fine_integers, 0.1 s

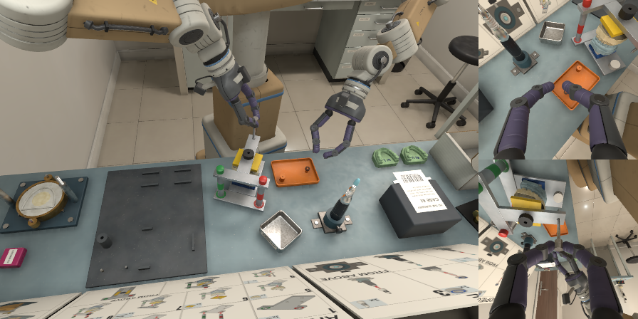R 257 -114 175, 28 42 -86, -80 59 2, 8, tips 0 -12 145, 0 13 146. L 360 30 103, 32 -59 -74, -88 -47 0, 12, tips 0 14 147, 0 -14 147. Base. Camera 677 -377 630, -55 30 -78, 44 90 4
25740,-11419,17500,-11903,23747,3534,843,0,-1238,14537,0,1265,14559,36029,3040,10265,22562,-13578,8702,1159,0,1425,14660,0,-1394,14691,0,0,0

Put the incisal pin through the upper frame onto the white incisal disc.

25688,-11555,14730,-11884,23723,3537,0,0,-294,14192,0,-133,14025,36035,3043,10261,22568,-13583,8702,1131,0,1422,14637,0,-1365,14673,2,-21,0
